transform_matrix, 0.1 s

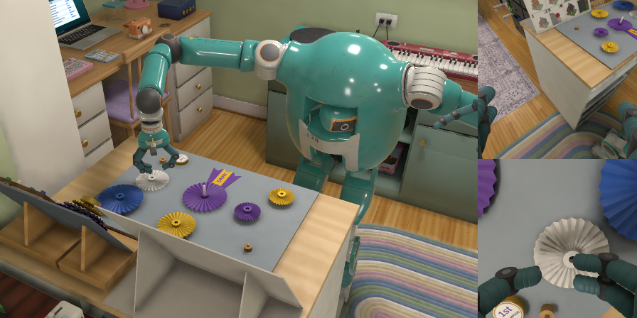R 481 -415 880, 0 0 -100, 62 -78 0, 29, tips 0 -24 130, 12 23 131, -12 23 131. L 233 365 1083, 64 -45 -63, -63 -78 -8, 126, tips 0 75 145, 12 -74 147, -12 -74 147. Base. Camera 1408 337 1747, -73 -37 -58, -46 89 0
right matrix: 0.781 0.624 -0.001 0.481 0.624 -0.781 0.001 -0.415 0.000 -0.001 -1.000 0.880; gripper: 0.029; thumb: 0.000 -0.024 0.130; index: 0.012 0.023 0.131; middle: -0.012 0.023 0.131
left matrix: 0.453 -0.625 0.636 0.233 -0.441 -0.777 -0.450 0.365 0.775 -0.077 -0.627 1.083; gripper: 0.126; thumb: 0.000 0.075 0.145; index: 0.012 -0.074 0.147; middle: -0.012 -0.074 0.147
base: 0.000 0.000 0.000

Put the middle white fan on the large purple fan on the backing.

right matrix: 0.842 0.539 0.003 0.486 0.539 -0.842 -0.007 -0.427 -0.002 0.008 -1.000 0.872; gripper: 0.028; thumb: 0.000 -0.023 0.130; index: 0.012 0.022 0.131
